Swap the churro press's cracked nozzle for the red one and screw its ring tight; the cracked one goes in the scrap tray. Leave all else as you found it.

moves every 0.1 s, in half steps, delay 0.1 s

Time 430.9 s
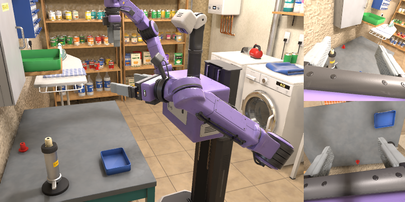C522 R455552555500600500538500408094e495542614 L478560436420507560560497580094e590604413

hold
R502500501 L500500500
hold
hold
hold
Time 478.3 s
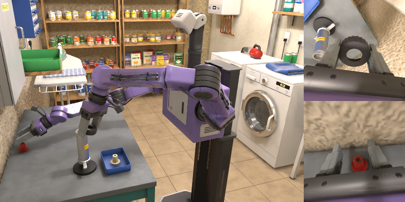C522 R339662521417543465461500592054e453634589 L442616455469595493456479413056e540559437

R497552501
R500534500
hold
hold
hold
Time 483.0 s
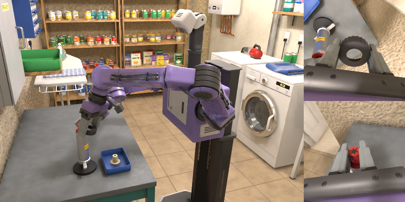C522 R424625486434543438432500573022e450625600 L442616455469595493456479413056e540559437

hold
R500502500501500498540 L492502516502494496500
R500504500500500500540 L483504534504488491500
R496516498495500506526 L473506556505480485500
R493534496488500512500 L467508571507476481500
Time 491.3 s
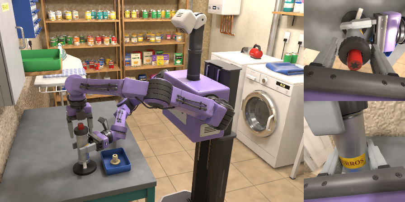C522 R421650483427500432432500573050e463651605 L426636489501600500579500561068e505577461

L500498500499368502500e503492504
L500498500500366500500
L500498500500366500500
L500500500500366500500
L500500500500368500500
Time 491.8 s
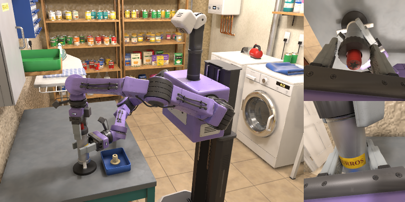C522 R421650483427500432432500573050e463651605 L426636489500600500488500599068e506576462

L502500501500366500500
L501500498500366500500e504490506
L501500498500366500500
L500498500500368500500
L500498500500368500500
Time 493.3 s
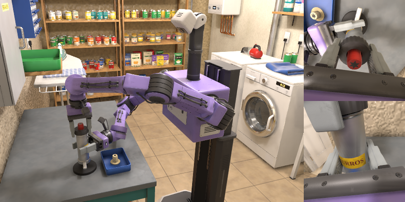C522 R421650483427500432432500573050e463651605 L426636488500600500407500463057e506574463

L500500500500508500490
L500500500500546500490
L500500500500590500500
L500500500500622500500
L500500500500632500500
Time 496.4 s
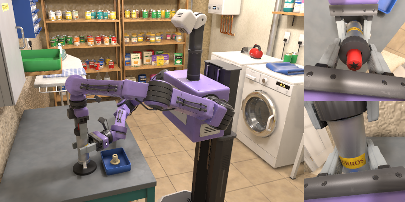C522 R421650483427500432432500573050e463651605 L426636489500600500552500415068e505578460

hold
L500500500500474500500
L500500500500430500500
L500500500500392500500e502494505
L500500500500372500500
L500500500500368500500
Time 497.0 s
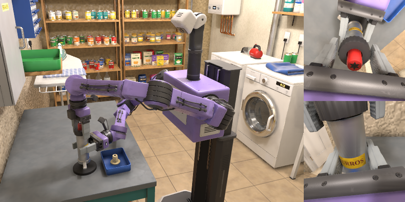C522 R421650483427500432432500573050e463651605 L426636489500600500583500445067e505578460

L500500500500366500500
L500500500500366500500
L500500500500366500500
L500500500500366500500
L500500500499368502500
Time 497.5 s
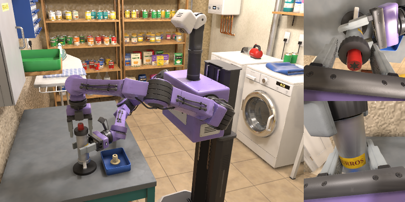C522 R421650483427500432432500573050e463651605 L426636489501600500590499544067e505578461

L500498500499368502500
L500498500500368500500e504492504
L500500500500366500500
L500500500500366500500
L500500500500366500500
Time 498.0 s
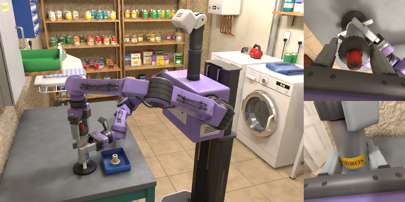C522 R421650483427500432432500573050e463651605 L426636489500600500509500600067e506576462

L500500500500366500500
L500500500500366500500
L500500500500366500500
L500500500500368500500
L500500500500368500500e503490508
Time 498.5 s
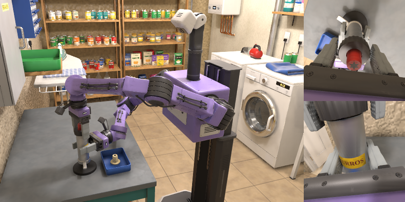C522 R421650483427500432432500573050e463651605 L426636489500600500419500558067e506576462

L500500500500368500500
L500498500500366500500
L500500500500390500500
L500500500500434500500
hold
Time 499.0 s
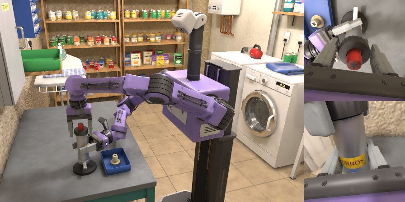C522 R421650483427500432432500573050e463651605 L426636489500600500405500468067e506574463

hold
hold
L502500501500502500460
L502500501500500500460
L500500500500500500460
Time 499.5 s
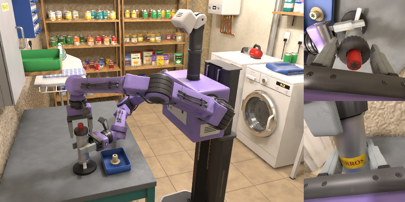C522 R421650483427500432432500573050e463651605 L426636489500600500407500463056e506574463

L500500500500500500490
L500500500500508500490
L500500500500546500490
L500500500500590500500
L500500500500622500500
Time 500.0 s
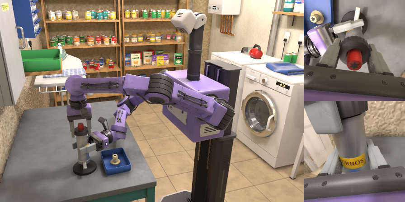C522 R421650483427500432432500573050e463651605 L426636489500600500401500486056e506575463

L500500500500632500500
L500500500500632500500
L500500500500632500500
L500500500500634500500
L500500500500634500500
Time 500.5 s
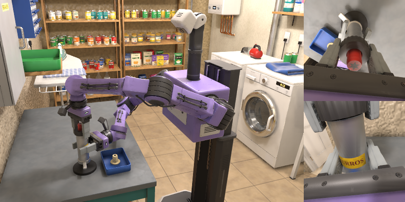C522 R421650483427500432432500573050e463651605 L426636489500600500436500577056e506576461

L500500500500634500500
L500500500500634500500
L500500500500634500500
L500500500500634500500e502498501
L500500500500634500500
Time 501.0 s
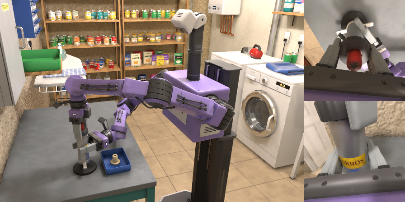C522 R421650483427500432432500573050e463651605 L426637489500600500534500594056e506577461

L500500500500634500500
L500500500500632500500
L500500500500632500500
L500500500500634500500
L500500500500634500500
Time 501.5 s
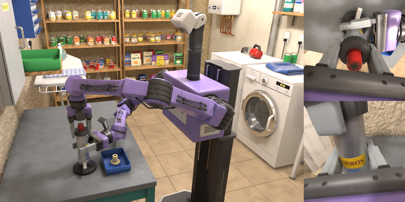C522 R421650483427500432432500573050e463651605 L426637489500600500598500520056e505578460

L500500500500634500500
L500500500500634500500
L500500500500634500500
L500500500500626500500
L500500500500588500500
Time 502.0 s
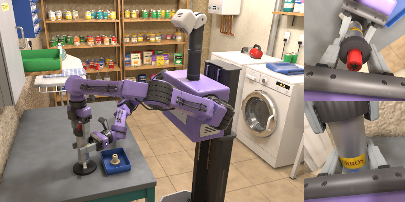C522 R421650483427500432432500573050e463651605 L426637488500600500567500426056e505578460

hold
hold
hold
hold
L500500500500500500512
hold
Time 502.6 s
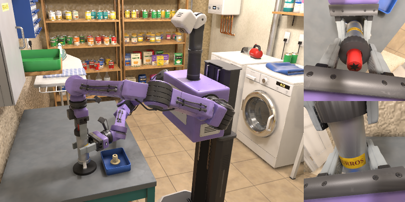C522 R421650483427500432432500573050e463651605 L426637489500600500552500415056e505579460

hold
hold
L500500500500476500500
L500500500500432500500
L500500500500392500500
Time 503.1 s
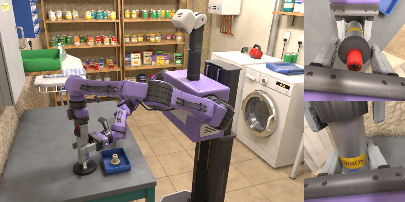C522 R421650483427500432432500573050e463651605 L426637489500600500564500423068e505579460

L500500500500372500500e504492506
L500500500500366500500
L500498500500366500500
L500500500500366500500
L500500500499366502500
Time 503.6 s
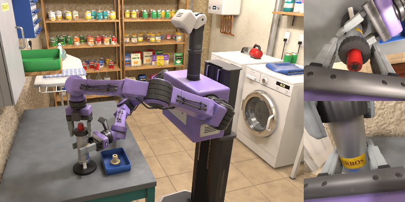C522 R421650483427500432432500573050e463651605 L426637488501600500599499514068e505578461

L500500500499366502500
L502498501500368500500
L502498501500368500500
L500500500500366500500
L500500500499366502500
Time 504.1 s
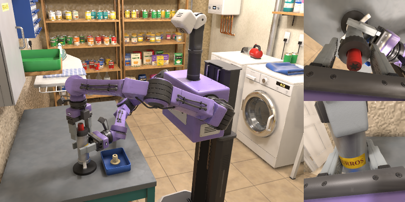C522 R421650483427500432432500573050e463651605 L427637489500600500539500592068e506577461

L500500500500366500500
L500500500500368500500e502492505
L500500500500366500500
L500500500500366500500
L500500500500366500500
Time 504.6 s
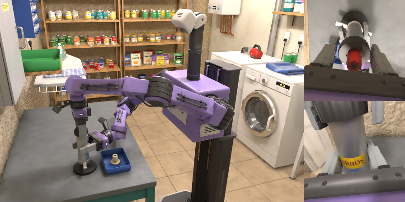C522 R421650483427500432432500573050e463651605 L426637489500600500441500580068e506576462

L500500500500368500500
L500500500500368500500
L500500500500366500500
L500500500500366500500
L500500500500390500500
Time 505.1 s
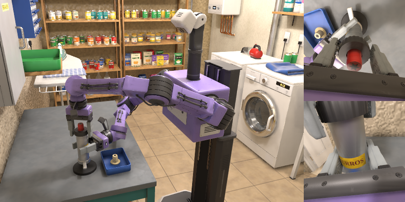C522 R421650483427500432432500573050e463651605 L426637489500600500400500490068e506575462

L500500500500436500500
hold
L500500500500496500500
hold
hold
L501500498500500500460
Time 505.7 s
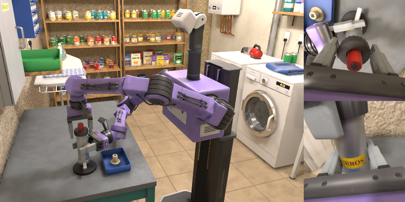C522 R421650483427500432432500573050e463651605 L426637489500600500407500463068e506575462

L501498498500500500460
L500498500500500500460e501494507
L500498500500500500490
L500500500500526500490
L500500500500568500490
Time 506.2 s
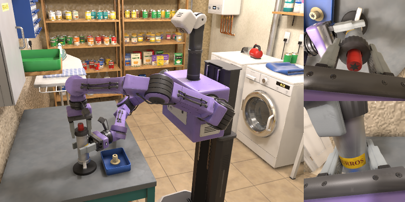C522 R421650483427500432432500573050e463651605 L426637489500600500406500466056e506574463

L500500500500608500500
L500500500500628500500
L500500500500632500500
L500500500500634500500
L500500500500634500500
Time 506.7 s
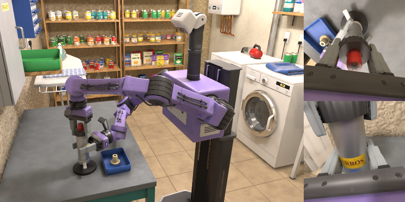C522 R421650483427500432432500573050e463651605 L426637489500600500416500554056e506576462

L500500500500634500500
L500500500500632500500
L500500500500632500500
L500500500500634500500
L500500500500634500500
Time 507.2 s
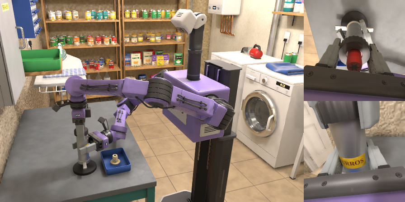C522 R421650483427500432432500573050e463651605 L426637489500600500503500600056e506577461

L500500500500634500500
L500500500500632500500
L500500500500634500500
L500500500500634500500
L500500500500634500500e501498503
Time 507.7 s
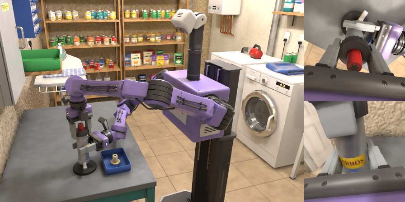C522 R421650483427500432432500573050e463651605 L426637488500600500587500549056e505578460

L500500500500632500500
L500500500500632500500
L500500500500634500500
L500500500500622500500
L500500500500600500500
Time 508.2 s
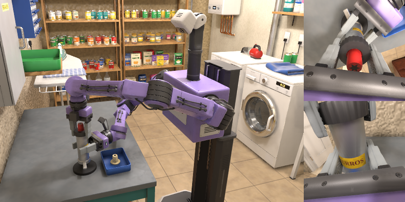C522 R421650483427500432432500573050e463651605 L426637488500600500587500451056e505578460

L500500500500580500500
L500500500500570500500
L500500500500556500500
L500500500500536500500
hold
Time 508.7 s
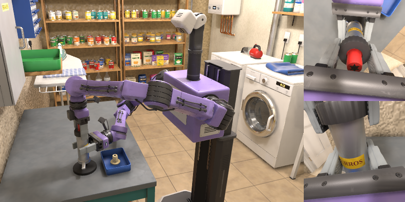C522 R421650483426500433433500574050e463651604 L426637488500600500555500416057e505579460

hold
hold
L500500500500504500524
hold
L500500500500502500500
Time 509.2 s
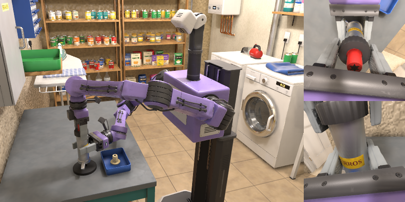C522 R421650483427500432432500573050e463651604 L426637488500600500553500415081e505579460

hold
L500496500
L500476500
L500452500
L502422501
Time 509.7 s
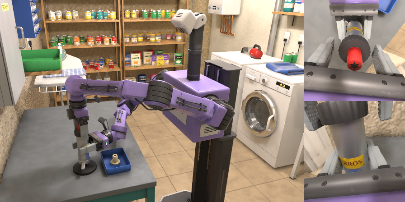C522 R421650483427500432432500573050e463651604 L426634488500600500552500415080e506577460

L503406499
L508400484499494506500
L516410463500488513500
L525432441500480522500
L532456427500476527500
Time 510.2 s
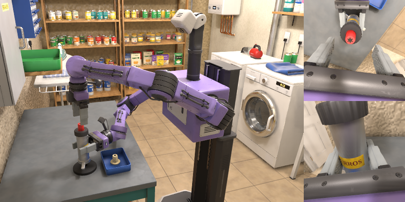C522 R421650483427500432432500573050e463651604 L429614483493600500557504418080e512568457

L533476425501474530500e579470407
R500496500 L533486429500476527500
R500478500 L529490436502478523500
R497454496 L525490445501482521500
R489426481500498500500 L519492456501484516500
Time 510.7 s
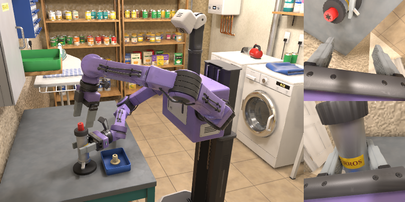C522 R421648483427500432432500573050e462650605 L435610468473596497569517430080e529564439

R477416462500496500500 L515494470499488511500
R459430435499492502500e477468442 L511496483499494506500
R441456415499490502500
R436482404500488500500 L501500498
R436492404500486500500
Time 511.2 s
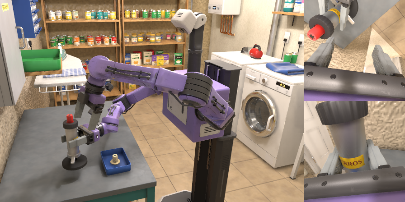C522 R411636468431500428428500569050e457643591 L437610464468595495571521433080e533564436

R446498415500488500500
R452502430500490500500
R466504447500492500500
R475506461
R486504478
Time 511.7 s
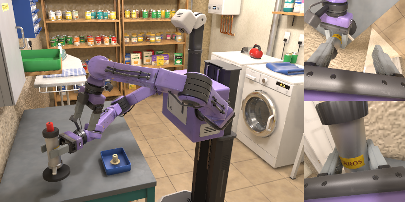C522 R400636453436500423423500564050e458639576 L437610463468595495571521433080e533564436

hold
hold
hold
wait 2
R502520501
R502542501
